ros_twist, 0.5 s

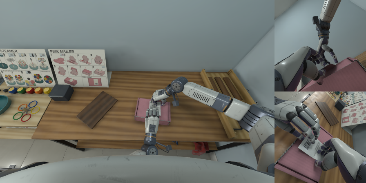R 482 -146 872, -2 -15 -99, 16 97 -16, 24, tips 15 27 125, 21 65 125, 4 67 125, -13 67 122, -27 70 109. L 417 -113 890, 90 -15 -41, -40 6 -91, 26, tips 15 -25 124, 21 -66 125, 4 -66 125, -12 -67 121, -28 -68 109. Base. Head 0 54. Camera 118 0 1527, 58 0 -81, 0 -100 0

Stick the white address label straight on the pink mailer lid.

right_twist: {linear: {x: 0.000, y: 0.000, z: 0.000}, angular: {x: 0.00, y: 0.00, z: 0.00}}
right_gripper: {position: 0.039}
right_thumb: {thumb_x: 0.000, thumb_y: 0.000, thumb_z: 0.000}
right_index: {index_x: 0.001, index_y: 0.005, index_z: -0.002}
right_middle: {middle_x: 0.000, middle_y: 0.001, middle_z: 0.002}
right_ring: {ring_x: 0.000, ring_y: 0.000, ring_z: 0.000}
right_little: {little_x: 0.000, little_y: 0.000, little_z: 0.000}
left_twist: {linear: {x: -0.047, y: 0.009, z: -0.007}, angular: {x: 0.00, y: 0.00, z: 0.00}}
left_gripper: {position: 0.022}
left_thumb: {thumb_x: 0.000, thumb_y: -0.003, thumb_z: 0.000}
left_index: {index_x: 0.000, index_y: 0.000, index_z: 0.000}
left_middle: {middle_x: 0.000, middle_y: 0.000, middle_z: 0.000}
left_ring: {ring_x: 0.000, ring_y: 0.000, ring_z: 0.000}
left_little: {little_x: 0.000, little_y: 0.000, little_z: 0.000}
cmd_vel: {linear: {x: 0.000, y: 0.000}, angular: {z: 0.000}}
head: {pan: 0.00, tilt: 0.00}
